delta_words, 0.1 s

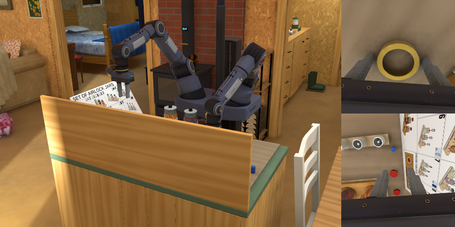R -253 532 1712, 0 100 0, -85 0 52, 36. L 175 759 1494, 0 100 0, 3 0 100, 92. Base. Camera 783, -1 35 94, 100 3 0

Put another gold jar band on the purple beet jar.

R right 0 L near 1 tipaway 0 close 40 B500500500
